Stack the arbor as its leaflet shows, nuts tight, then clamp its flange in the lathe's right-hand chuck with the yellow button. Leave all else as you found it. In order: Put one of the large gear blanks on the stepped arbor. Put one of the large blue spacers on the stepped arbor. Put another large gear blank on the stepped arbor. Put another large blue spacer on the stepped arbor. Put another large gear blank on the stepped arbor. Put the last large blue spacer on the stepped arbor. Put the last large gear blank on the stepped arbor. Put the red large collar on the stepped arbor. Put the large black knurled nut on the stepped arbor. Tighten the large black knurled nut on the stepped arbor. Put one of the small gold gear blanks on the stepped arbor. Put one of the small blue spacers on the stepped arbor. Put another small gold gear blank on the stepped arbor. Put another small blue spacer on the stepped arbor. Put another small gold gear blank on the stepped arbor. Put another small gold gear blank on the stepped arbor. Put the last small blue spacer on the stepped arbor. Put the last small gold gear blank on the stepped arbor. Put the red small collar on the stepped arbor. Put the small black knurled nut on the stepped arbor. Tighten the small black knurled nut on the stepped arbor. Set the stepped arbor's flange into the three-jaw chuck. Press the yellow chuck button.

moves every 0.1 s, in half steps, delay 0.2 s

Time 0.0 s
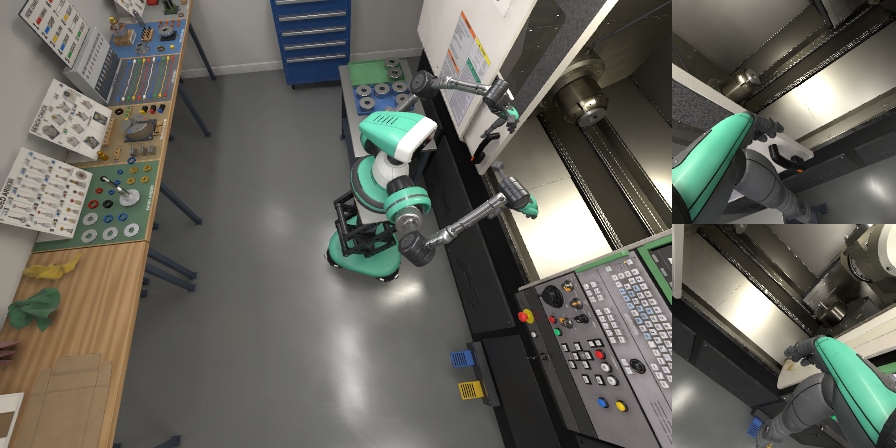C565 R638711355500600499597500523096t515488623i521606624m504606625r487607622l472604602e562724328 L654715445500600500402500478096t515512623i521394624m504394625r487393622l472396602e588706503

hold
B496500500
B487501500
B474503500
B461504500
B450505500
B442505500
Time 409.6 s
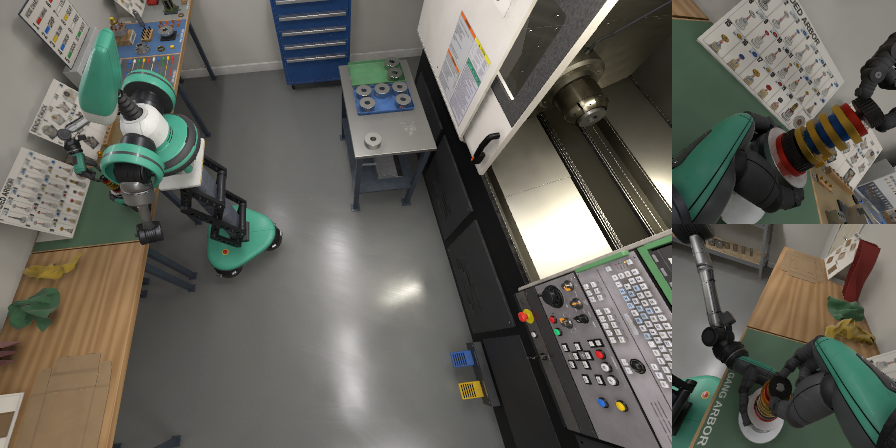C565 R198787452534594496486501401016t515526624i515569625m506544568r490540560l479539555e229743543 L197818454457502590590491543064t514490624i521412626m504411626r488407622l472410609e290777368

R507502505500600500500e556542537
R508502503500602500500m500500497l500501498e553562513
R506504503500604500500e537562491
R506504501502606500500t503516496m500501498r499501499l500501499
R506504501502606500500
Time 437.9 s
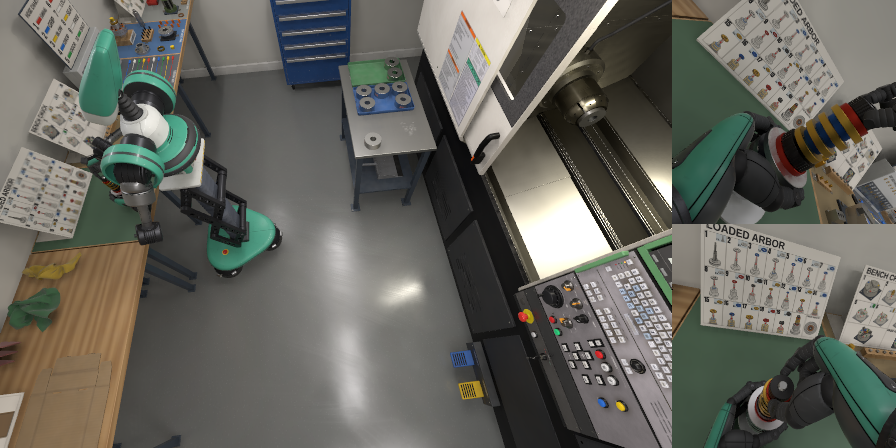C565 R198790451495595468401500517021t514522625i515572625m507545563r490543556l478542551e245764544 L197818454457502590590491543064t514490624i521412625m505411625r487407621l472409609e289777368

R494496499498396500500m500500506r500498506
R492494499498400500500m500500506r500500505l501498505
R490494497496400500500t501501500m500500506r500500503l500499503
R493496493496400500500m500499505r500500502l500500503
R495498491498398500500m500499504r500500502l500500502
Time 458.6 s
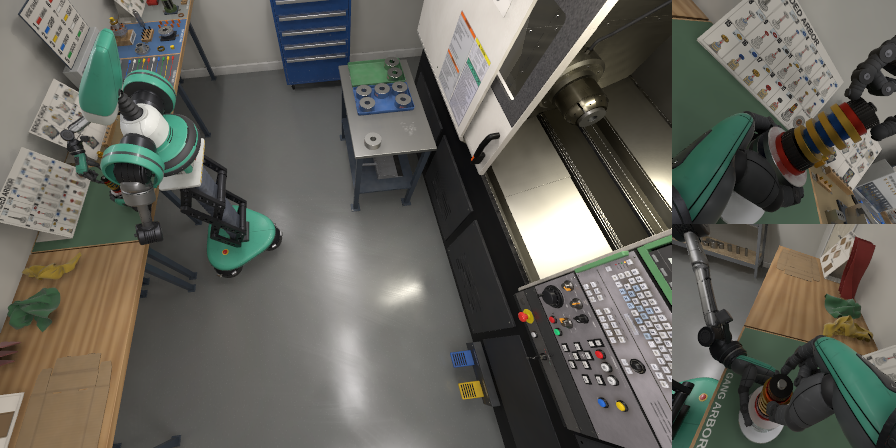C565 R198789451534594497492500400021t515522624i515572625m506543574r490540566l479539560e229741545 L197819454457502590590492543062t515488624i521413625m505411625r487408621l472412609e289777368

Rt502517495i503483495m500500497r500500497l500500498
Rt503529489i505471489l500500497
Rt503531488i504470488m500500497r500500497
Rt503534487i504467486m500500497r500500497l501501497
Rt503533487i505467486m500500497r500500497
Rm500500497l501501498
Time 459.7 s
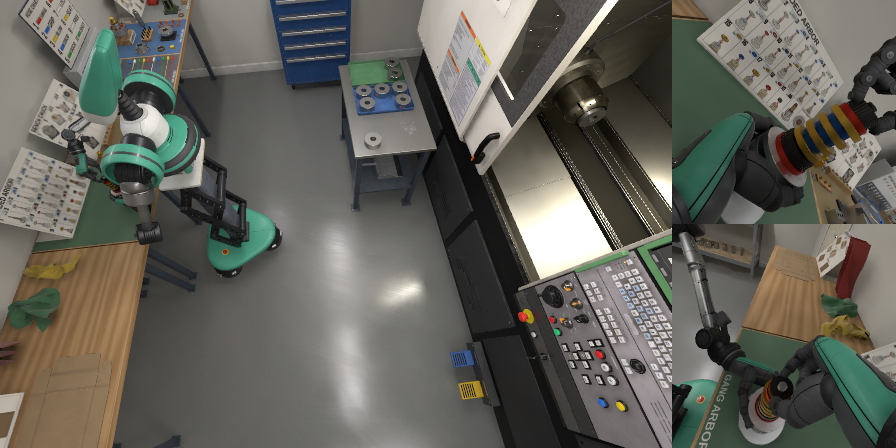C565 R198788451534594496487500401015t514527624i515568625m506543566r490540559l479540553e230741546 L197818454457501590590491543061t515488624i521413625m505411625r487408621l472412609e289777368

R500498502500520500500t507532488i506468487m500501498r499501499l500501499
R498498502500512500500
Rt510531488r499501499
hold
hold
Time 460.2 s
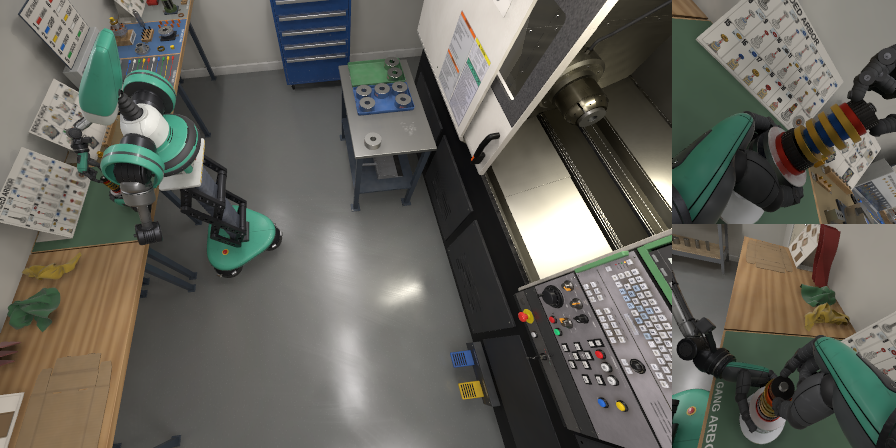C565 R198788451533594490469501405015t510527624i515569625m506544563r490541557l479541552e232740550 L197818454458501591590491542061t514488624i521412625m504411625r488408621l472412609e289777368

R500500504498508500500t511530489i505469488m500501500r500502499l500501499
R500500504498516500500
R500500504498524500500e511490522
R500498502498530500500t510530488i501465485
R502498502500534500500
R502498502500536500500t512530488i500465484
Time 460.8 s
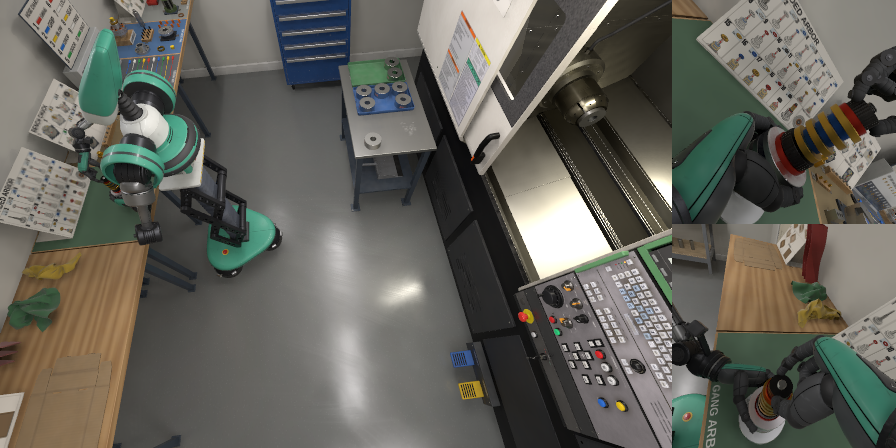C565 R198789452532594486460500409014t512528623i521569626m506545563r490543556l478542551e234739553 L197818454458501591590491542061t514488624i521413625m504411625r488408621l472412609e289777367

R500500504500536502500
R499500506500534500500i503468486
R497500508500528500500t497523491i503475489
R497502508500522500500t494509497i502485494
R497502508t494505499i502487495
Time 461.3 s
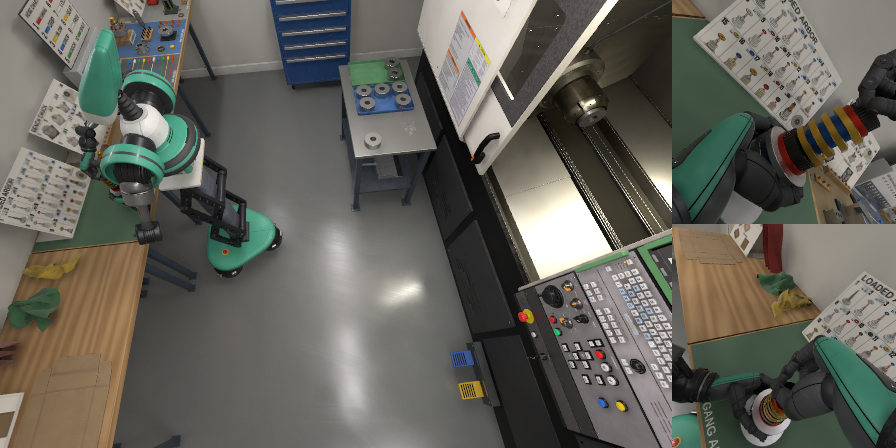C565 R198789451526594477434500425000t524546618i518553621m506545563r490543556l478542551e237738557 L197818455458502591590491542061t514488624i521412625m504411625r489409621l473412609e289777368

Rt494502500i501490497
Rt494497502i500494499
Rt494494503i500498500
Rt494493503i500499500 Lt506466493i499518500r499506500l500501500
R492508513504500500500t494489503i499504500m500500502r500499502l500499501
R488512517506498499500t494480503i498514501m500499504r500499504l501498505
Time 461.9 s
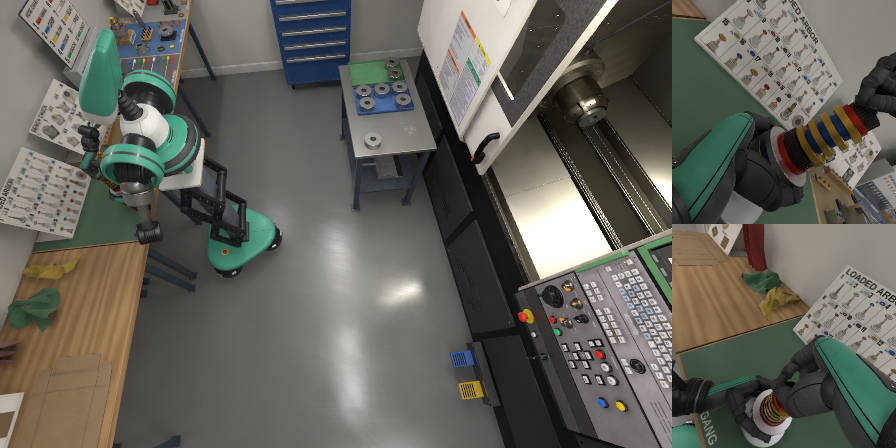C565 R199788451523594474427499431000t522546620i517555624m506545563r490543556l478542551e238739558 L197818455457502590590491543061t515488624i521412625m504411625r489409621l473412609e289777368

R488512517t494474503i498519501m500498510r500496507l501497506
R490508513502496500500t495479502i498517501m500499506r500498508l501498507
Rt497486501i499510500m500500506
R500500500500492500500t499495500i500504500m500500503r500500502l500500502
R500500498502478500500t500500499i499500500r500500502l500500501
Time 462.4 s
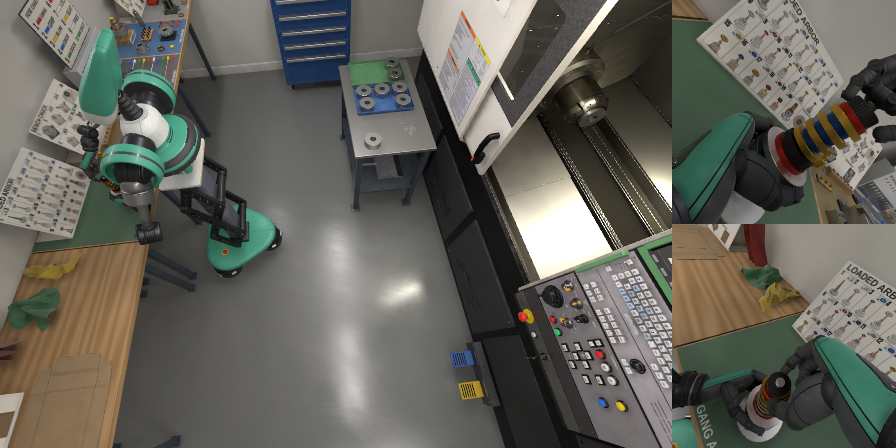C565 R197790453524594476429501430024t516520624i515575625m507543571r490540562l479539557e238738558 L197818454457502590590491543061t514488624i520412626m504411625r489409621l472413609e289777368

R499500496502460500500t500502500i500498500r500500501
R497500496502436500500t500501500i500498500
R499498494500418498500
R501496494498424498500
R501494494498442500500
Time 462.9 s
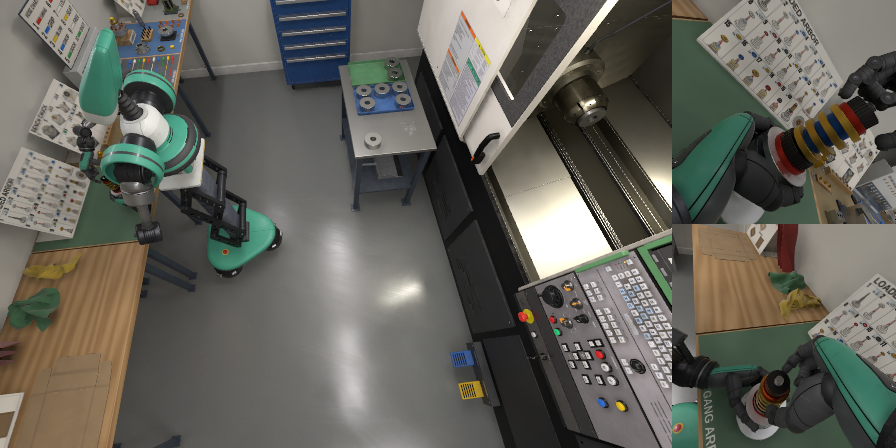C565 R197790453528594483445501417030t515516624i515578625m506543574r490540566l479539559e234738555 L197818454457501590590492543061t514488624i520412626m504411625r488409621l472413609e289777368

R500498496500468502500
Lt505466493i501518499r498505500l502499500
hold
R500500502
hold
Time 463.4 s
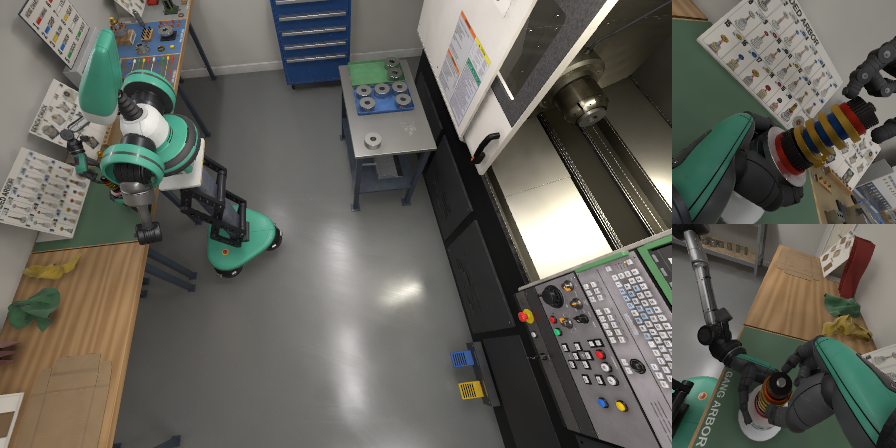C565 R197789452534594498492501400029t515516624i515577625m506543574r490540566l479539559e229740545 L197818454457501590590492543061t514488624i520412626m504411625r488409621l472413609e289777368

hold
R503498494t500505500i500494500
R503496490498500498500t500511500i500489500
Rt500512500i500488500
Rt500510500i500495500
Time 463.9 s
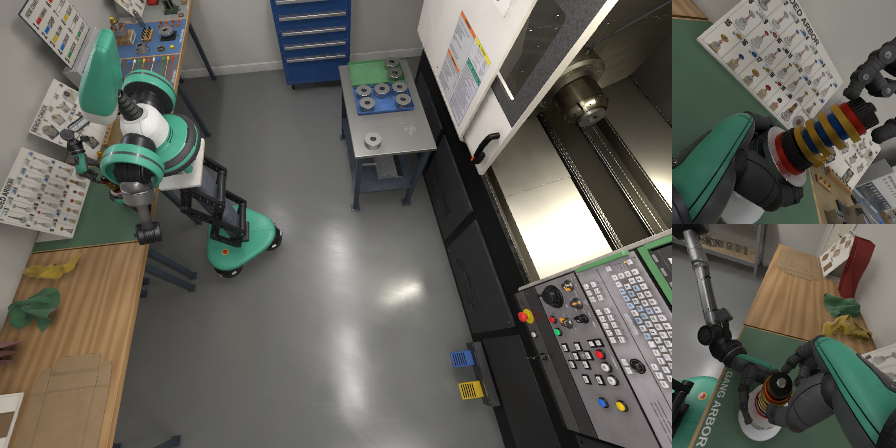C565 R198789452534594498492501400026t515518624i515575625m506543574r490540566l479539559e229740545 L197818454457501590590491543061t514488624i521413625m504411625r488409621l472411609e289777368

Rt500505498i501492498r500500499
Rt502518494i504479493m500500497r500500497l500501498
Rt503530488i505468487l501500497
Rt503530488i505467486m500500497r500500497l501501497
Rt503532487i502466485m500500497r500500497l501501498
Rt504532488m500500497l501500498
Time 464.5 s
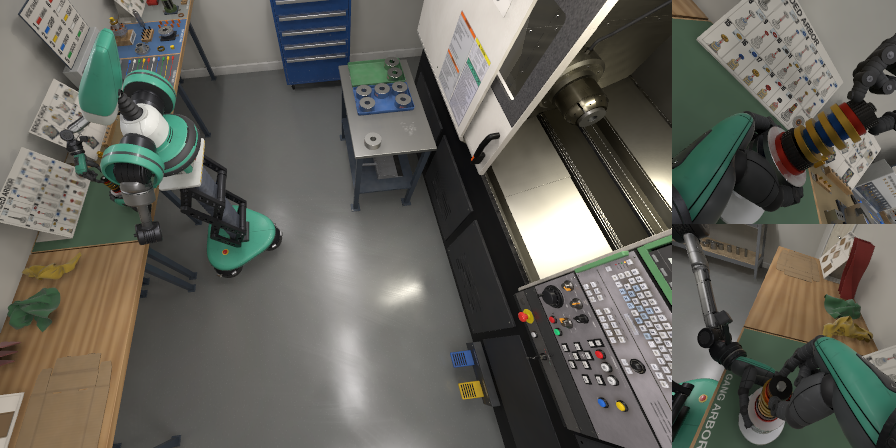C565 R198789451535594497491500400015t515526624i518568625m507544572r490540564l479540558e229740544 L197818454457501590590491543061t514488624i521413625m504411625r488409621l472411609e289777368

Rt507532488i500468486m500500497r500500497l500500498
R496500500500504502500t509532488m500500497l500500498
R496500500500512502500e504492515
R498500502498520502500t510533487m500500497r500501497l500501498
R498500504498528502500
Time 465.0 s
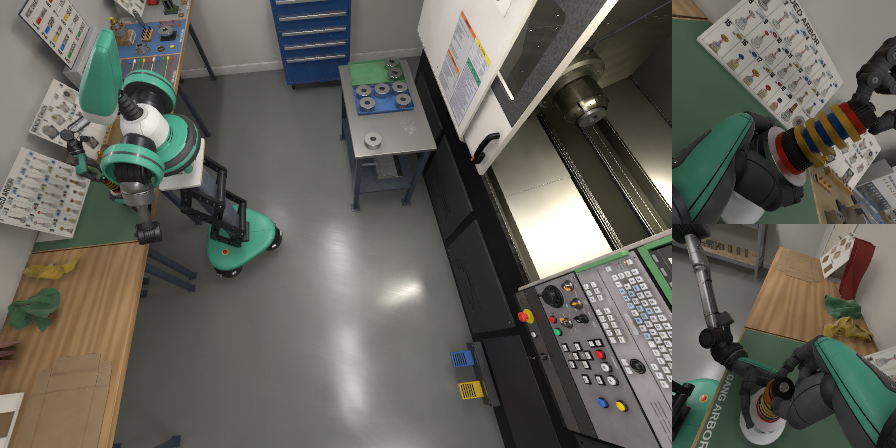C565 R198788451535594497492500400014t512526624i518567625m507544568r490540560l479540555e229740545 L197818454457501590590491543061t515488624i521412625m504411625r488409621l472411609e289777368

R498500504500530502500
R495500505500526500500t501530488m500501498r500501499l500501498
R493498505500516500500t496511496i502484493r500501499
Rt495507498i501487495
Rt492485506i497510504m500499511r500499509l501497509
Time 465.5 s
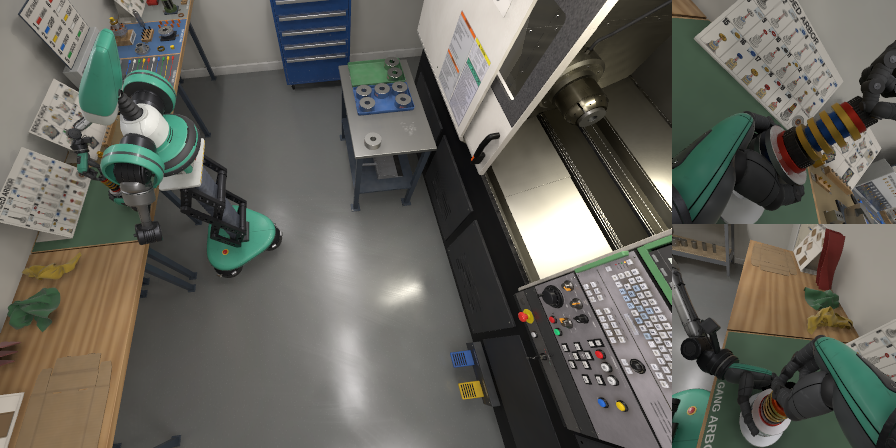C565 R199788451533594489471499404000t523545618i518553621m507544564r490541557l478541552e231739550 L196818454458502591590491542061t516487624i521411625m504411625r488409621l473411609e289777368

Rt493491504i498504502m500499510l501497508
Rt495498502i500498500m500500503r500500503l500499502
R489504511t494497501i501497499m500501500r500501500l500501500 Lt502468493m500508499r498506500l501501500
R484508514502500502500t493487502i500506500m500500501r499500500l500501500
R484510516504500502500t492477503i499517501m499500502r500499503l500500502
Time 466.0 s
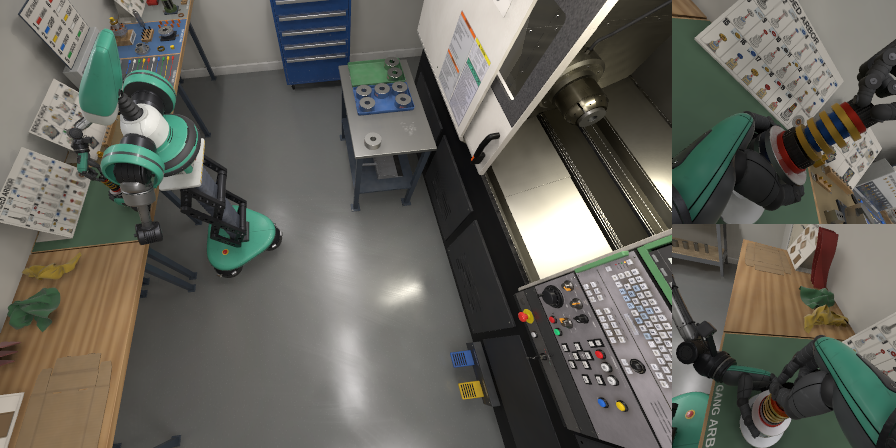C565 R199788450532594489469499405000t522542621i516559624m507543572r490540564l479539558e232739551 L197818454457502590590491543061t516487624i521411625m504411625r488408621l473411609e289777368

R486510512t491473503i498519501m499500502r500499503l500500502
R489508511502498500500t488470504m500500502r500500502
Rt486468503m500500502r500500501l500500501
R493510509502490500500t484467502m500500502
R495510507502480500500t483466501l501499501
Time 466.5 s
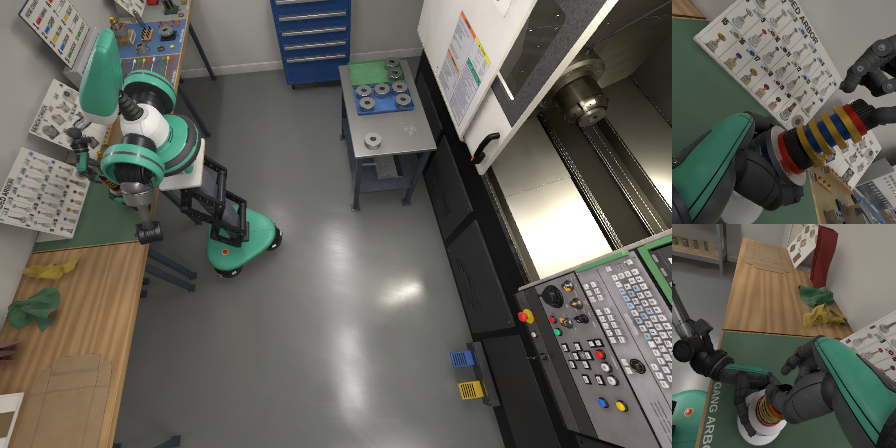C565 R197788451532594489469500405010t527535621i515576625m506544573r490540566l478540558e231739550 L197818455457502590590491543061t515487624i521412625m504411625r487408621l473412609e289778369

R495510507502472500500t481466500
R499498496500470500500t494497499
R500496496500476502500t503512501
Rt506516501
Rt505511501
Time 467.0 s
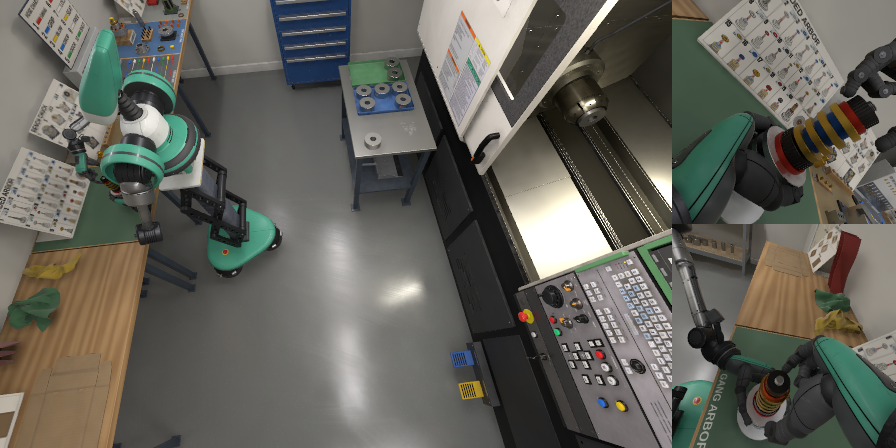C565 R197789452534594495483501401046t509499623i515578625m506544574r490540566l479539560e229740546 L197818454457502590590491543060t515487624i521413625m505411625r487407621l472412609e289777368

hold
Rt501498500
R502498496500500498500t500502500i500494500
R507498493t500508500i500489500
R507498491t500512500i500488500
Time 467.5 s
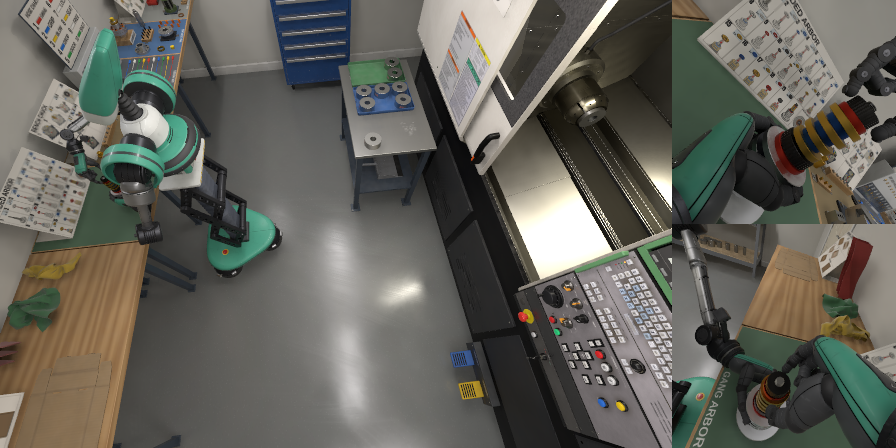C565 R197789452533594497491500400030t515515624i515578625m506544574r490540566l479539560e229740545 L197818454457501590590491543060t514487624i521413625m505412625r487407621l472412609e289777368

R505500495t500511500i500490500
Rt500501500i500498500 Li500517500r500507500l500501500
Rt501508498i502489497m500500499r500500499l500501499
Rt502521493i504477491m500500497r500500497l500500498
Rt503532488i506467485l501500497
Ri506468486m500500497r500500497l501500497
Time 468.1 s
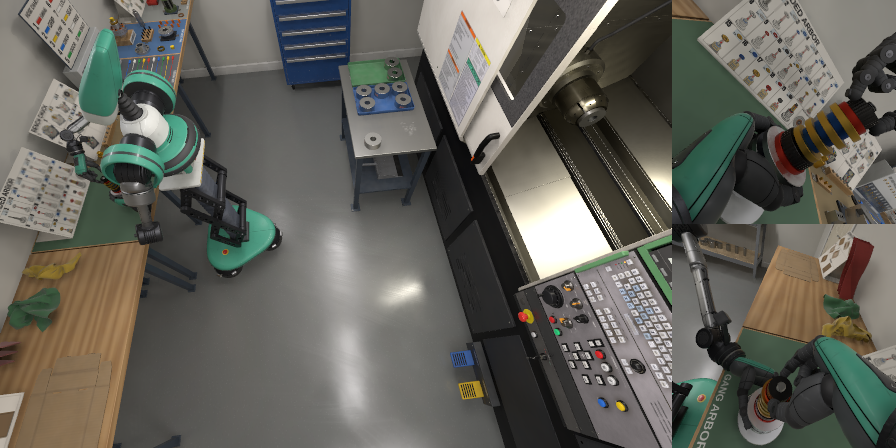C565 R198788451534594497491500400018t515523624i515569626m506544574r490540566l479539559e228740544 L197818454457501590590491543060t514487624i521412625m505412625r487408621l472412609e289777368

Rt503532488i506466486m500500497r500500497
Rm500500497r500500497l500500498
R502498502498504500500m500500497r500500497l500500498
R502498502498512500500m500500497r500500497l500500498
R502498502498520498500
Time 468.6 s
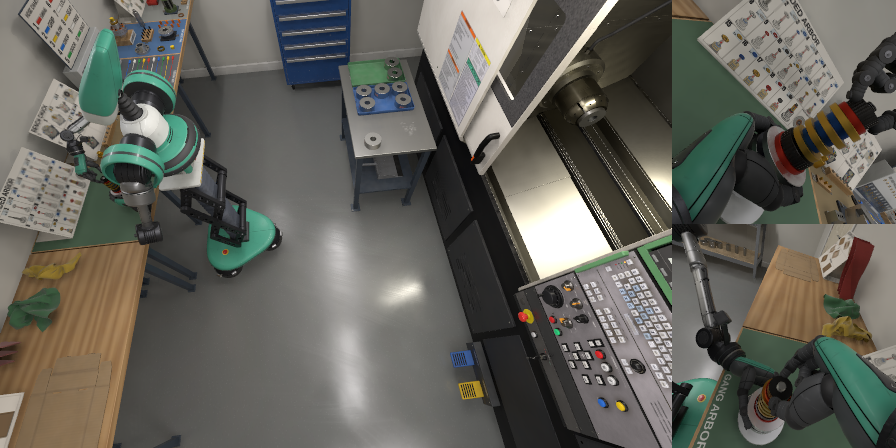C565 R198789451534594497491500400015t515525624i515568625m506544569r490540561l479539556e228740544 L197818454457501590590491543060t514487624i521412625m505412625r487408621l472412609e289777368

R502498502500528498500t504531488m500500497r500501497l500501498e511490526
R501498504500528500500
R502498502500522502500t507530489i505466486m500500497l500501498
R500498502500514500500
Rt509528490i505466486m500501498r499501499l500501499
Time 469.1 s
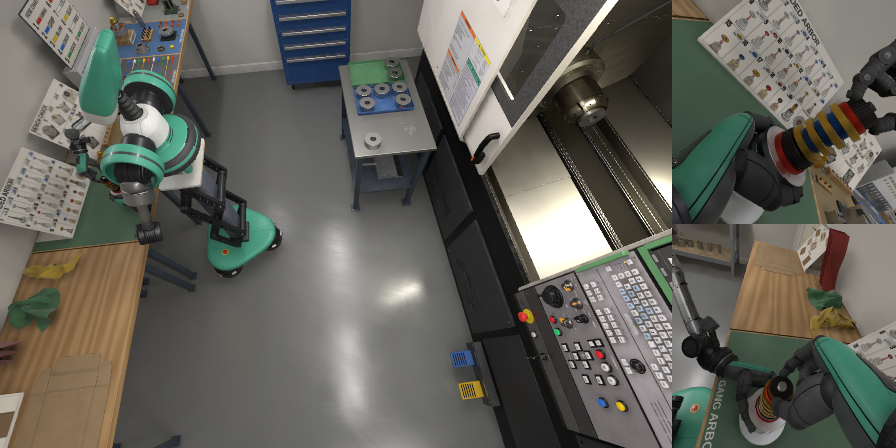C565 R198789451534594492476500403015t512526623i516568625m506544566r491540558l479540553e231739549 L197818454457501590590491543060t514487624i521412625m505412625r487408621l472412609e289777368

hold
R500498500498502500500
Rt510528490i505468487r500502499l500501500
Rt510527491i506469488
R500498502500504502500
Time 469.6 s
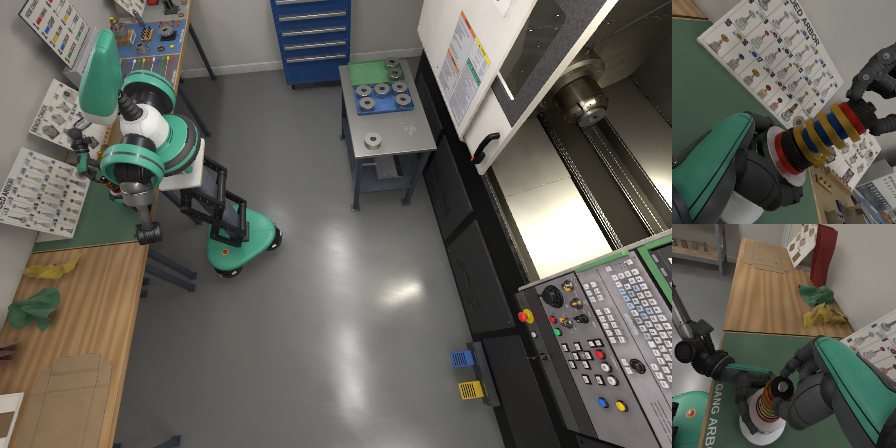C565 R198789451533594489468500405015t511526623i514568626m506545563r490541556l478541551e232739551 L197818454457501590590491543060t514487624i521412625m505412625r487408621l472412609e289777368

R502498502500510502500t509528490i503467486
R499500506502520502500i506469487
R499500506500528500500
R500498504500528500500
R500498504500522500500
